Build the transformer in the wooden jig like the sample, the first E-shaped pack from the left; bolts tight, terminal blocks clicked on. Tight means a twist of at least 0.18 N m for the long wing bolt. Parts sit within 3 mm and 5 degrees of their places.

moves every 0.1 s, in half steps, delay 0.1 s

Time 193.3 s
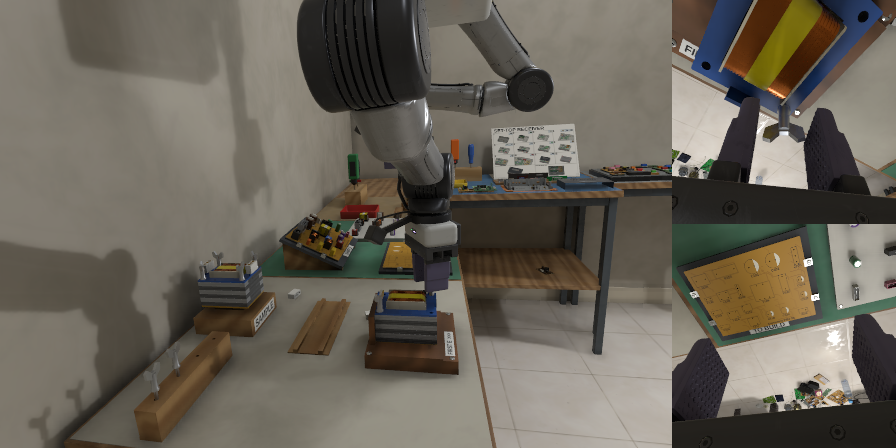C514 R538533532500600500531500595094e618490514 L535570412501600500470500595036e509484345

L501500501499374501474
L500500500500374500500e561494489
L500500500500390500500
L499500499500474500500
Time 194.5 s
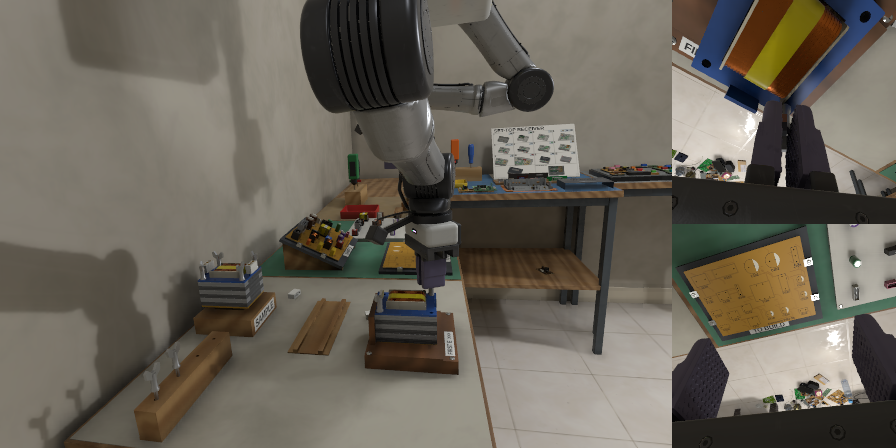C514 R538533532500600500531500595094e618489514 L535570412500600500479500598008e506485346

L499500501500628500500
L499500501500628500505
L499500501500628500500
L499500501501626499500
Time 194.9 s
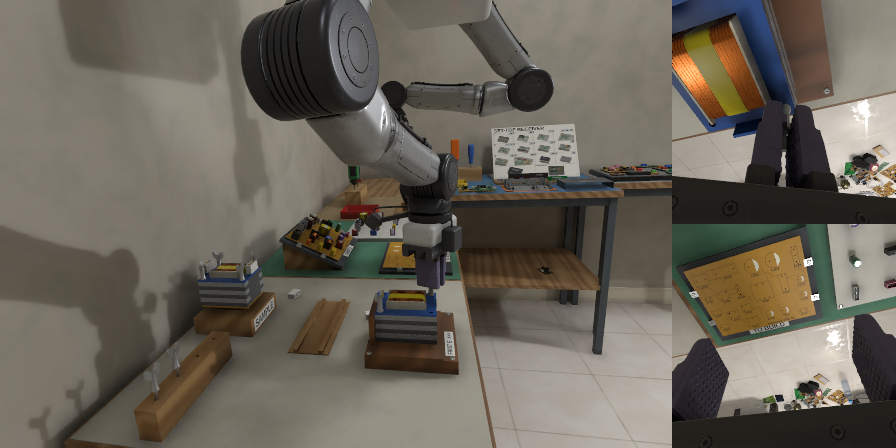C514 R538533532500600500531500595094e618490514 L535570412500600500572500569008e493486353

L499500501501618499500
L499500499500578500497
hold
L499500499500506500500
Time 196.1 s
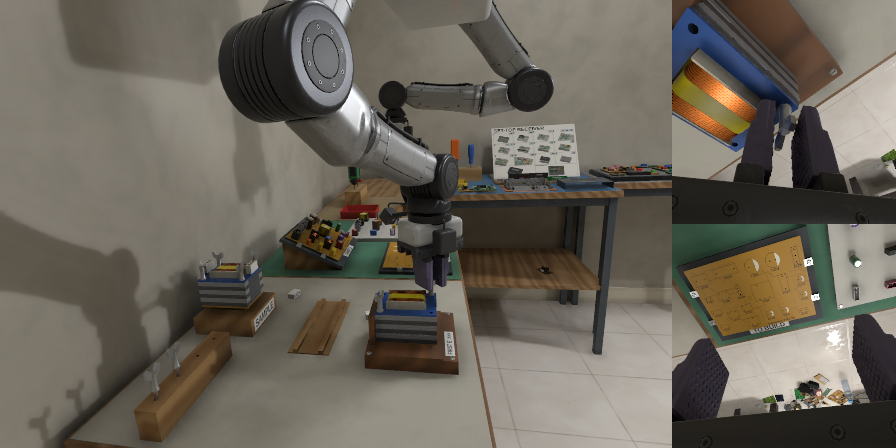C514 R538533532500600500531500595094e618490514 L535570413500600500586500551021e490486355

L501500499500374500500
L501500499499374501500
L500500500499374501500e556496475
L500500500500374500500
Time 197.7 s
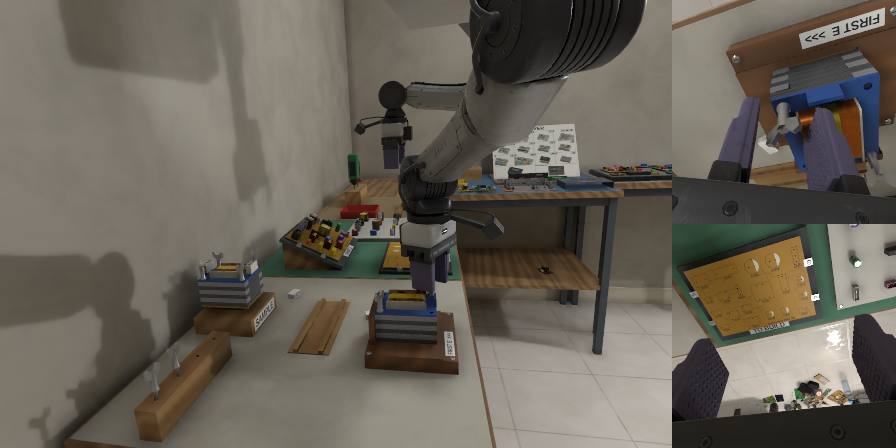C514 R538533532500600500531500595094e618489514 L535570413501600500436501424036e547481344

L500500500499374501500
L500500500501374501500
L501500501501374501500
L503500500500374500500e600486584
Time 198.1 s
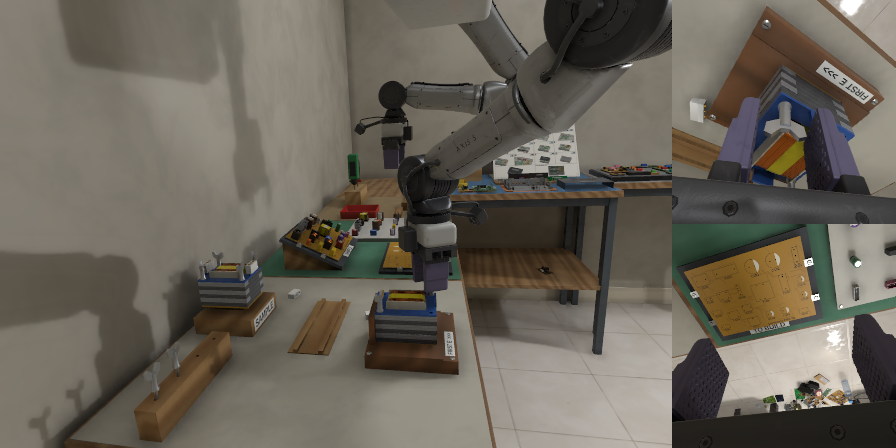C514 R538533532500600500531500595094e618489514 L535570413500600500530500405036e568478353

L499500501500374500474
L499500501499376501500
L501500501499392501500e568488606
L501500501500474500500
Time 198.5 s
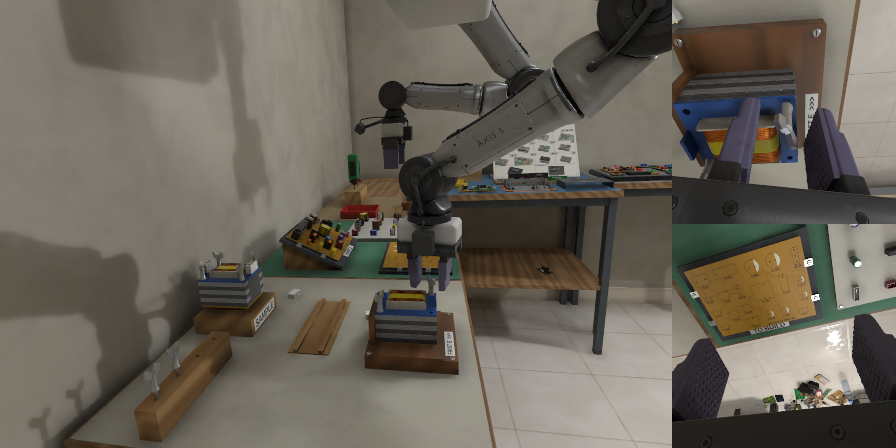C514 R538533532500600500531500595094e618489514 L535570412500600500593500464036e588475373

L497500500500566500500
L494498497499618501500e422514390
L497500500500628500500
L499500501500628500500
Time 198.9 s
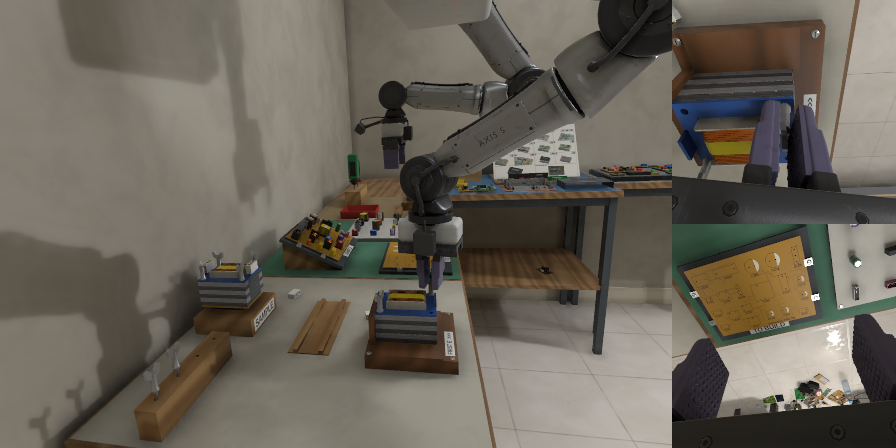C514 R538533532500600500531500595094e618489514 L535570412500600500584500446010e584476368

L499500501501628499500e390516414
L499500501501630499500
L499500501501630499500
L499500501500628500500
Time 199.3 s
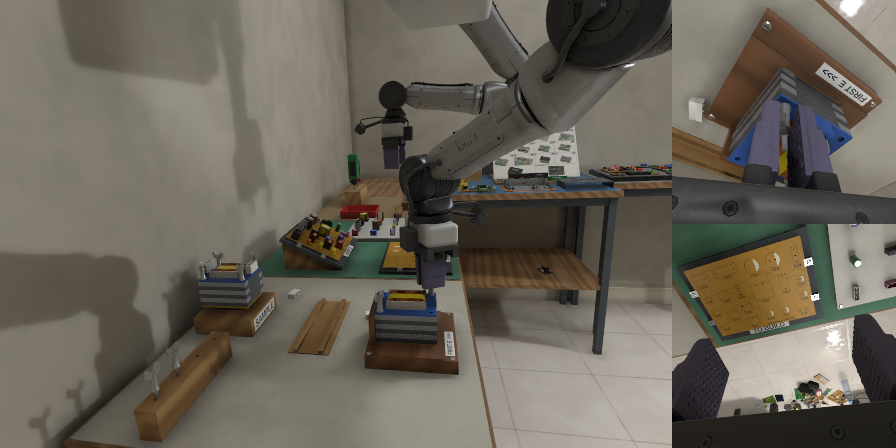C514 R538533532500600500531500595094e618490514 L535570412500600500510500400010e563479350

L500500500500628500497
L500500500500628500509
L500500500500628500500e400508484
L500500500500628500500
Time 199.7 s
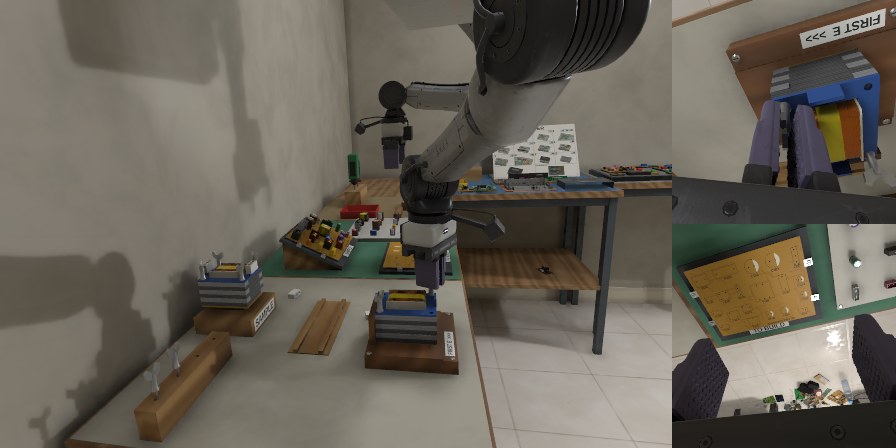C514 R538533532500600500531500595094e618490514 L535570413500600500428500430009e543482343

L499500499500628500500
L499500499500628500500
L499500499500628500500
L499500499500628500500
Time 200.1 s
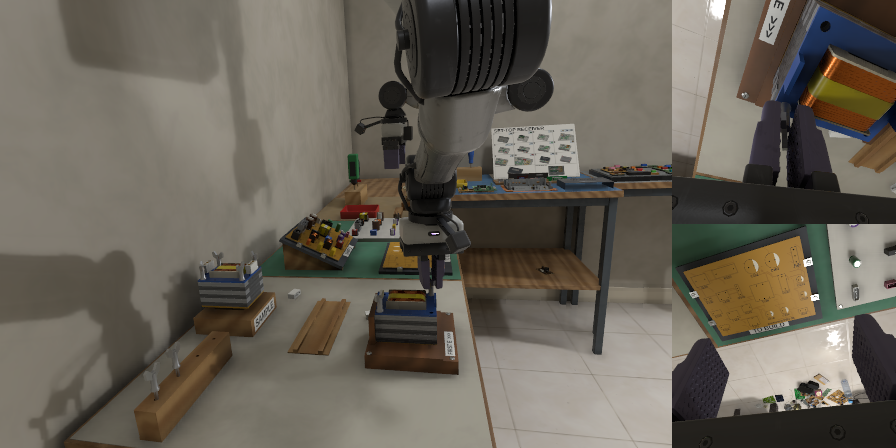C514 R538533532500600500531500595094e618489514 L535570413500600500401500512010e526483342

L499500499500628500500
L497500500500628500500
L497500500500628500500
L499500501500626500500
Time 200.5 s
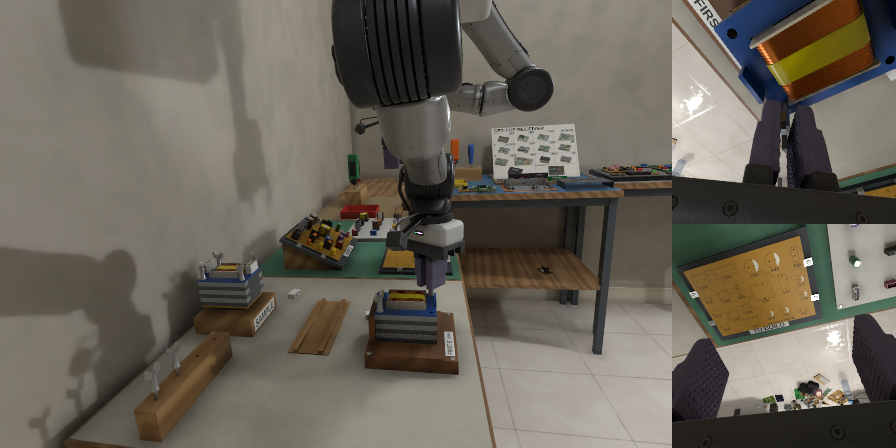C514 R538533532500600500531500595094e618489514 L535570412500600500449500586010e512484344

L499500501500626500500
L500500500500626500500e434506532
L500500500500628500500
L500500500500626500500
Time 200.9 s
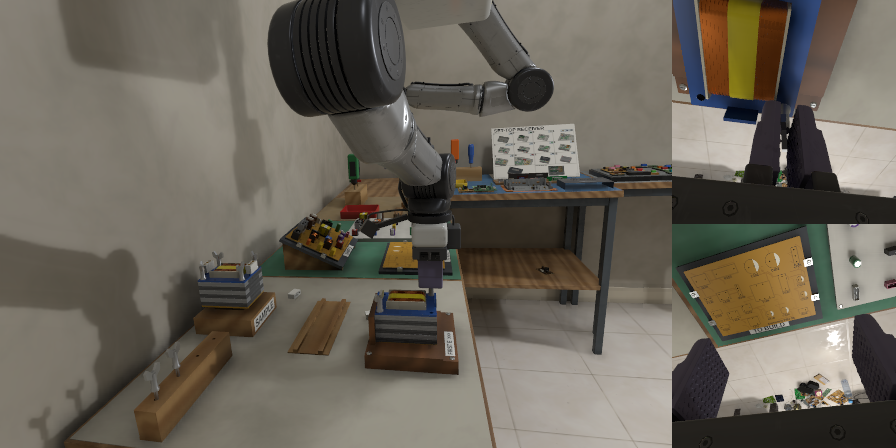C514 R538533532500600500531500595094e618489514 L535570413500600500524500597010e499485350

L500500500500626500500
L500500500500626500500
L500500500500618500500
L499500499500576500500
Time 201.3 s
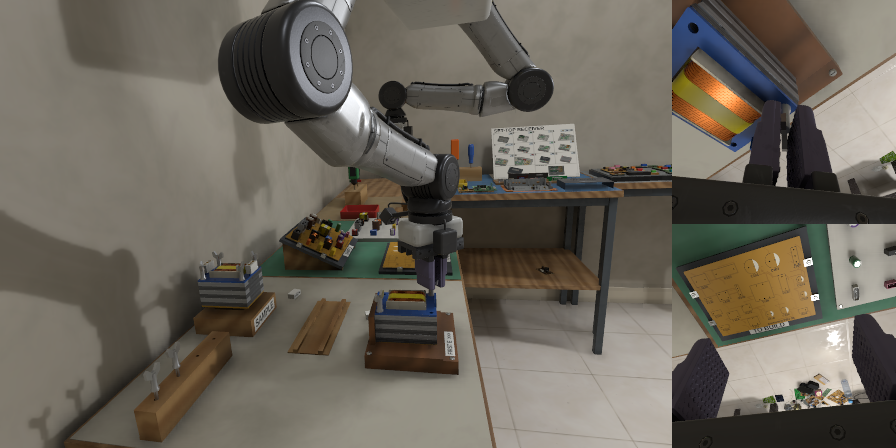C514 R538533532500600500531500595094e618490514 L535570413500600500591500542010e487486358

L497500500500532500500
hold
hold
L499500501500448500526
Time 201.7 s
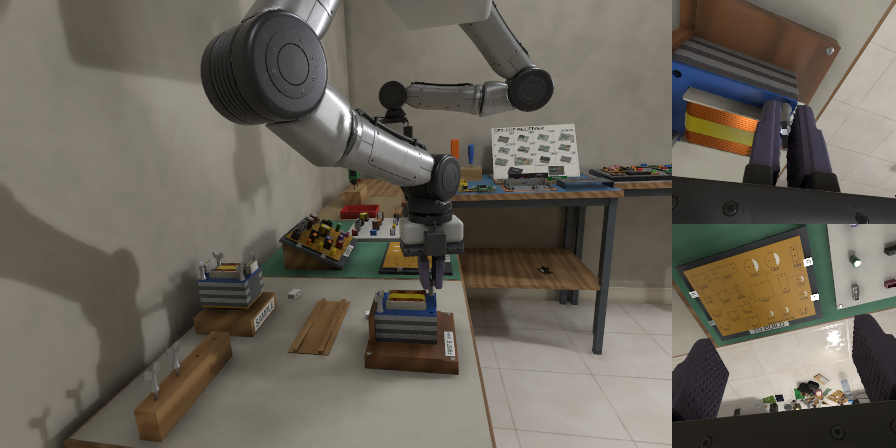C514 R538533532500600500531500595094e618490514 L535570412500600500600500496010e482486363

L499500501500398500500
L500500500500374500500
L500500500500374500500
L500498500500372500500
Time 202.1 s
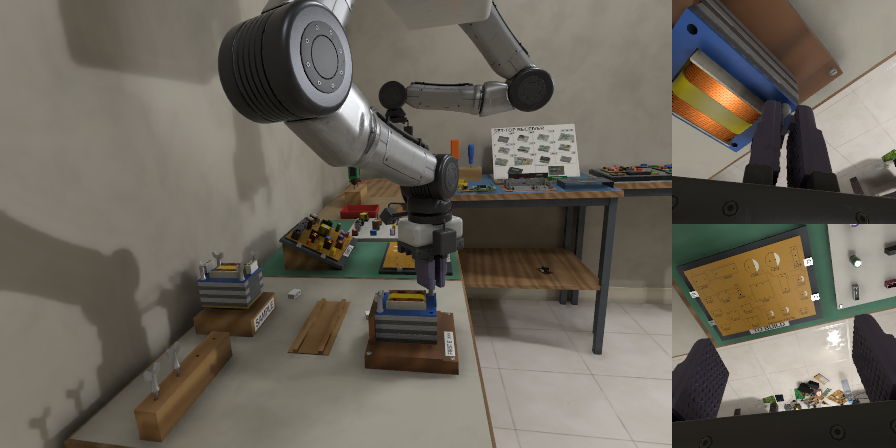C514 R538533532500600500531500595094e618490514 L535570413500600500586500550013e490486356

L500498500500372500500
L500500500500374500500
L500500500499374501500e556496475
L501500499499374501500
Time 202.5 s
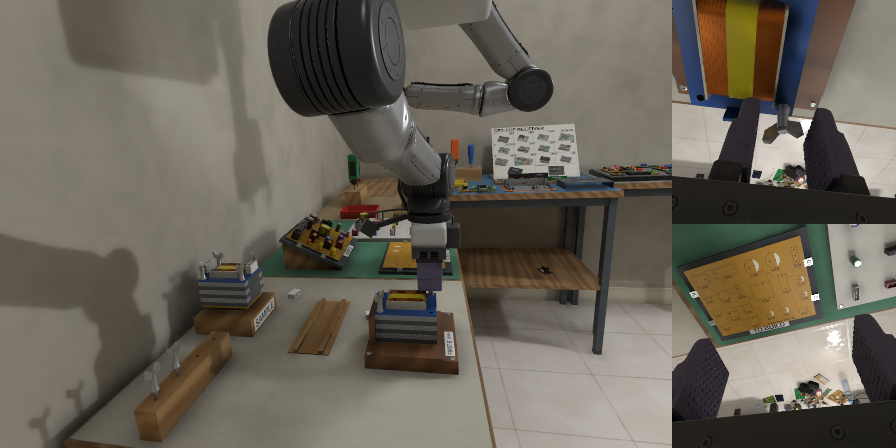C514 R538533532500600500531500595094e618490514 L535570413501600500525500597036e503485348

L500500500501374501500
L500500500501376501500
L500500500500374500500
L501500501500374500500
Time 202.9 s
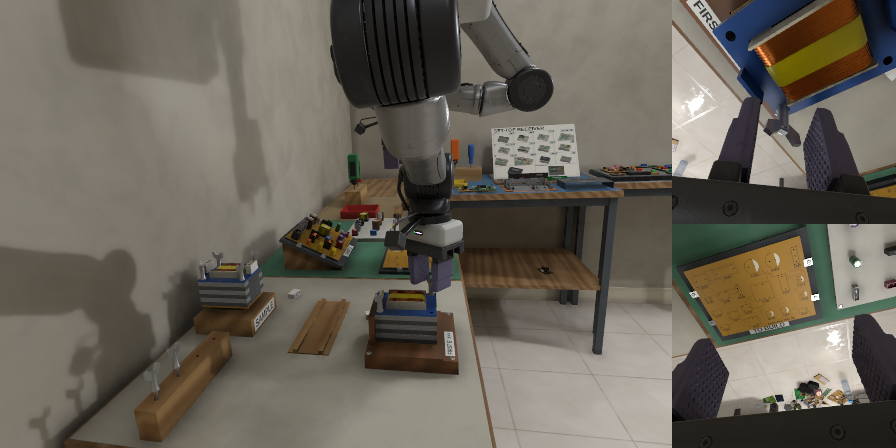C514 R538533532500600500531500595094e618489514 L535570412500600500432500573036e515484344

L500500500500374500500
L500500500500374500500
L500500500500374500500e571494500
L501500501500374500500
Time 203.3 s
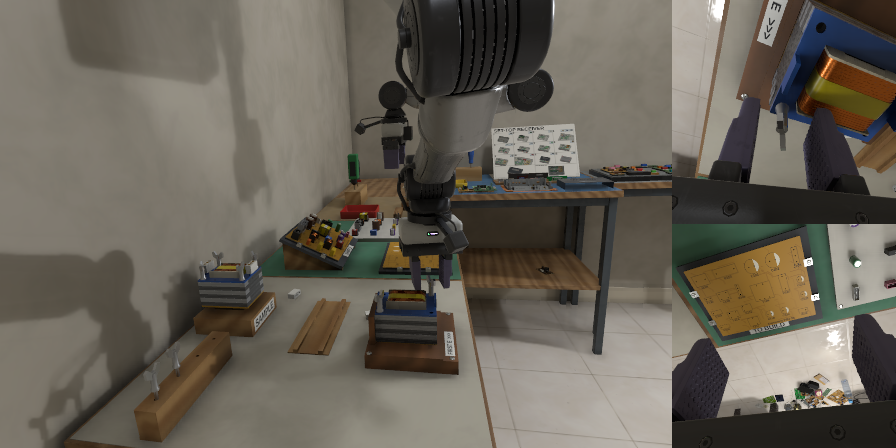C514 R538533532500600500531500595094e618489514 L535570412500600500400500492036e530483342

L500500500500374500500
L500500500500374500500
L500500500499374501500
L500500500499374501500e598490535
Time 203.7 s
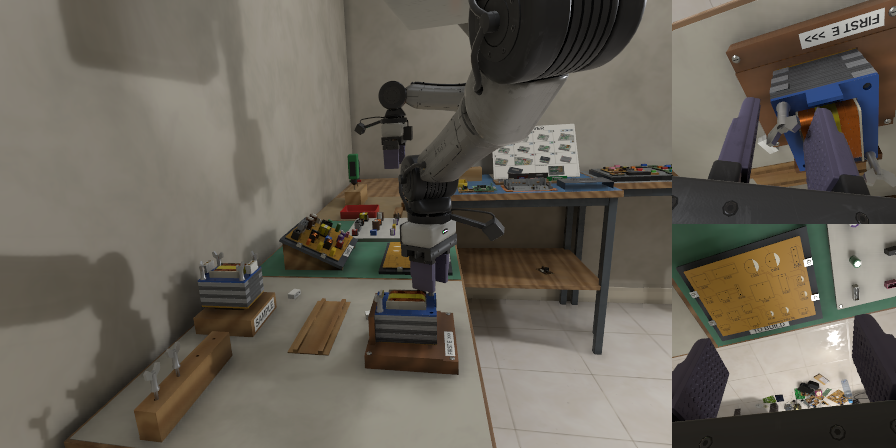C514 R538533532500600500531500595094e618490514 L535570412501600500436501424036e547481344

L501500501500376500500
L500500500500376500500
L501500501500374500500
L501500501499374501500e604486586
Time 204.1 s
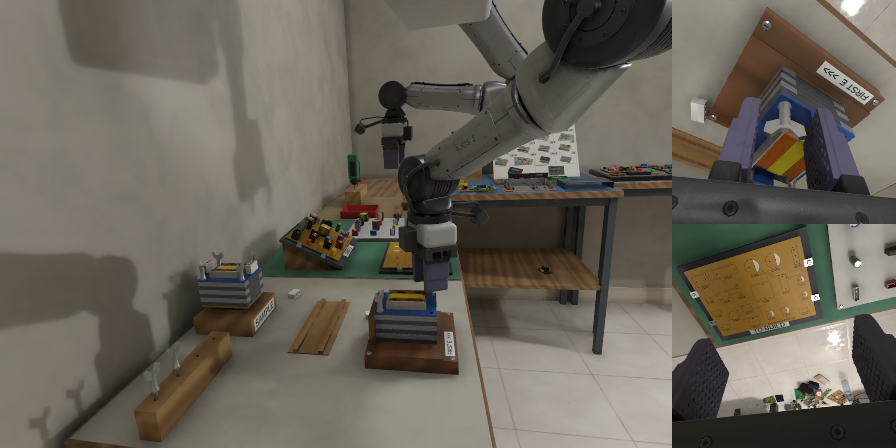C514 R538533532500600500531500595094e618490514 L535570412501600500530500405036e567478353

L499500501499374501464
L499500501499374501500
L501500501500392500500e568486603
L501500501500474500500
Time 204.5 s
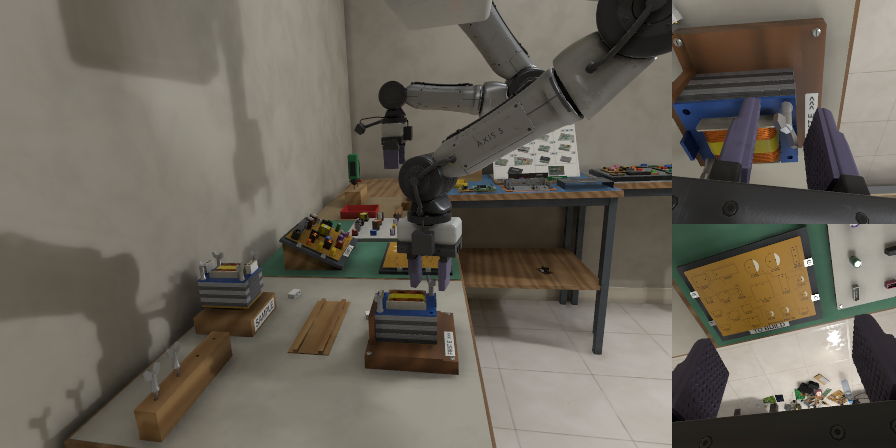C514 R538533532500600500531500595094e618490514 L535570412500600500594500465032e588476373

L497500500500566503500
L497500497500618503500e421514388
L497500500500628500500
L497498500500630500500
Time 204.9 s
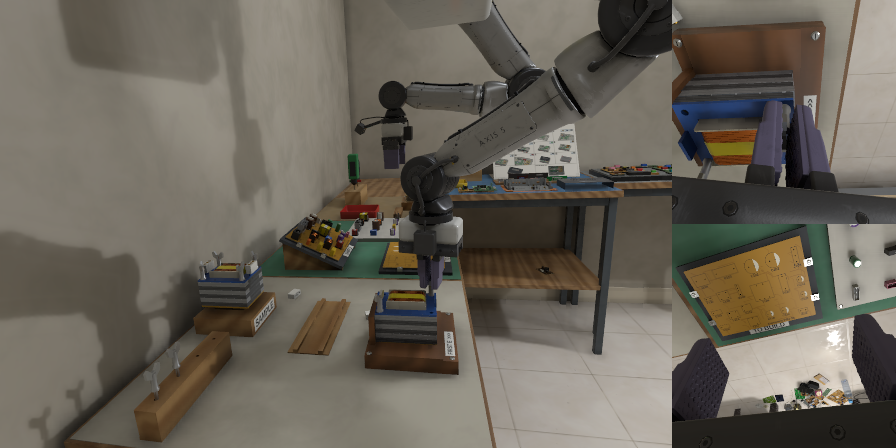C514 R538533532500600500531500595094e618489514 L535570413500600500590500456008e584476367

L497498500500628500500e390516417
L497498500500630500500
L496498501500630500500
L496498501500628500500
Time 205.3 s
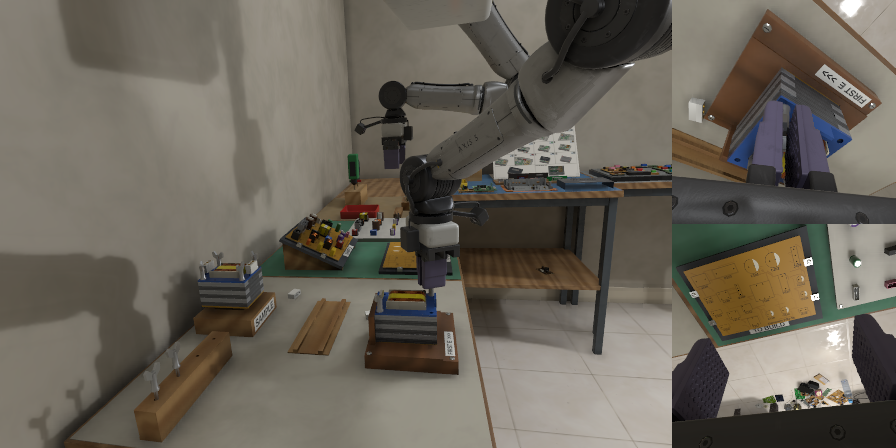C514 R538533532500600500531500595094e618490514 L535570413500600500510500401007e563479350

L496498501500628500500
L496498501500630500500
L496498501500630500500
L497498503500630500500e405508492
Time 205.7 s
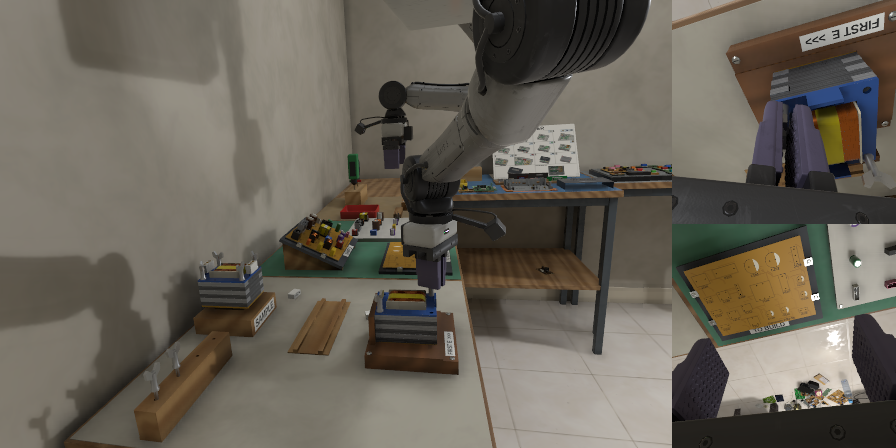C514 R538533532500600500531500595094e618490514 L535570412500600500437500422007e543482343

L497498503500628500500
L497498503500630500500
L499498501501628499500
L499498501501630499500
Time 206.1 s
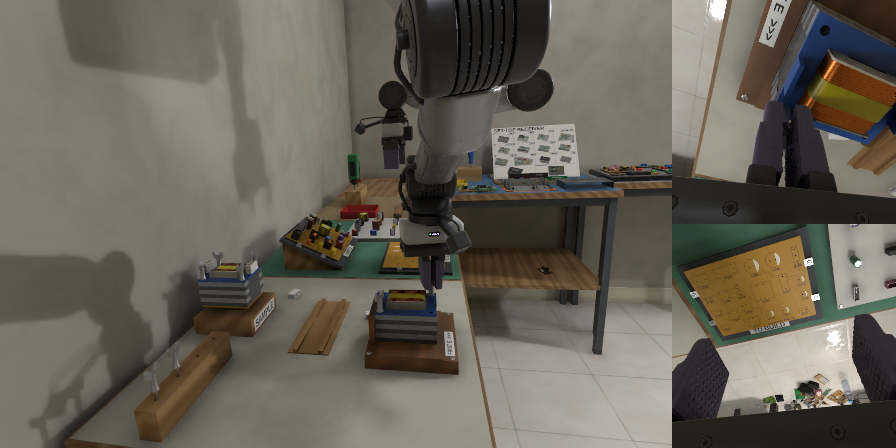C514 R538533532500600500531500595094e618489514 L535570412500600500401500512007e526483342

L499498501500628500500
L500498503500630500500
L500498503500630500500
L501498501500628500500
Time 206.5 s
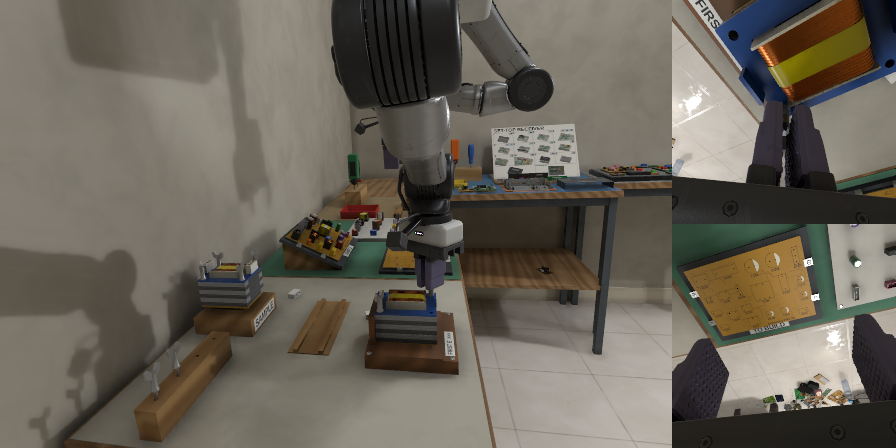C514 R538533532500600500531500595094e618489514 L535570412500600500438500579007e512484345

L500498500500628500500e431504529
L500498500500630500500
L500498500500628500500
L500498500500628500500
